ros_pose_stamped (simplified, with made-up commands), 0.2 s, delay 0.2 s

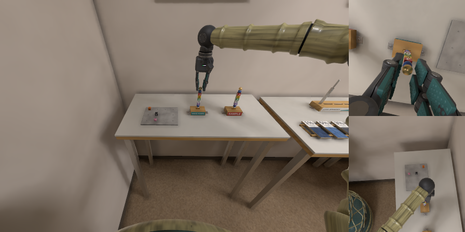R 802 -124 182, 0 0 -100, 8 100 0, 23. Camera 137 1 497, 78 2 -62, 3 -100 0
pose: {position: {x: 0.8017, y: -0.1244, z: 0.1816}, orientation: {x: 0.039, y: 0.999, z: 0.002, w: 0.001}}
gripper: {position: 0.0230}

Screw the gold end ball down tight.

pose: {position: {x: 0.8008, y: -0.1240, z: 0.1820}, orientation: {x: 0.038, y: 0.999, z: 0.002, w: 0.001}}
gripper: {position: 0.0000}
